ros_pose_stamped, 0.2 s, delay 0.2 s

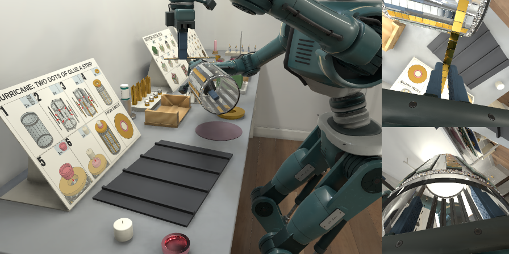R 389 -22 187, -25 97 -1, -43 -12 -90, 82. L 469 71 300, 0 1 -100, -25 97 1, 12. Base. Camera 397 949 459, 5 -92 -40, -100 -5 0
right_pose: {position: {x: 0.3887, y: -0.0222, z: 0.1867}, orientation: {x: -0.708, y: 0.073, z: 0.245, w: 0.658}}
right_gripper: {position: 0.0821}
left_pose: {position: {x: 0.4686, y: 0.0714, z: 0.3005}, orientation: {x: -0.127, y: 0.992, z: 0.004, w: 0.003}}
left_gripper: {position: 0.0115}
base: {forward: 0.0000, left: 0.0000, turn_left: 0.000}

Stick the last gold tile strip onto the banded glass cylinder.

right_pose: {position: {x: 0.3885, y: -0.0221, z: 0.1886}, orientation: {x: -0.703, y: 0.073, z: 0.247, w: 0.663}}
right_gripper: {position: 0.1100}
left_pose: {position: {x: 0.4230, y: 0.0333, z: 0.3042}, orientation: {x: 0.168, y: 0.986, z: 0.004, w: -0.002}}
left_gripper: {position: 0.0074}
base: {forward: 0.0000, left: 0.0001, turn_left: 0.000}
